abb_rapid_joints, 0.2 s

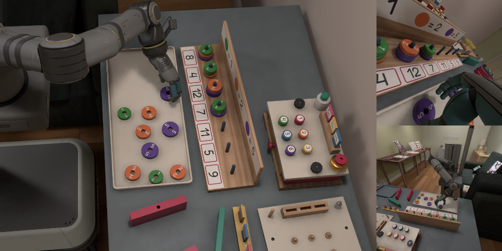R joints -138 -64 -111 111 79 -86 -47, 489 -3 40, 0 0 -100, 42 -91 0, 50, tips 13 8 104, 18 71 105, 4 71 105. Torso joints 496. Base. Camera 385 -813 1226, 10 50 -86, 99 -10 6
MoveAbsJ [-138.0,-64.3,-111.1,110.6,79.1,-86.4,-47.4], vmax, fine, tool0;
g_MoveTo 50.4;
Set_thumb [12.7,7.6,104.4];
Set_index [17.9,70.7,105.1];
Set_middle [3.8,70.6,104.9];
Set_torso [496.1];
Set_base [0.0,0.0,0.0];

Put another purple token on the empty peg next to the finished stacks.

MoveAbsJ [-138.5,-64.7,-111.2,110.0,79.7,-86.9,-47.2], vmax, fine, tool0;
g_MoveTo 50.5;
Set_thumb [12.8,8.1,104.4];
Set_index [17.9,70.9,105.1];
Set_middle [3.9,70.8,105.0];
Set_base [0.0,-0.1,0.0];
